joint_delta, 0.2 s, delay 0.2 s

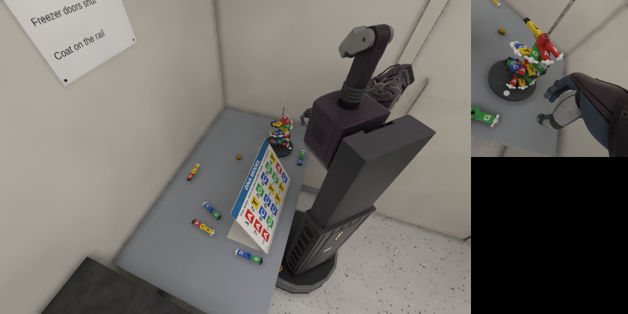R joints 85 70 -123 131 27 -38 59, 378 -178 934, 0 0 -100, 84 55 0, 30, tips 12 18 104, 19 60 105, 5 61 105, -8 34 56, -18 33 50. Torso joints 755. Base. Camera -345 513 1752, 62 -22 -76, -38 -92 -5

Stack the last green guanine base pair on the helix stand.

R296444526476263518564500t500499500r500500500l500500499
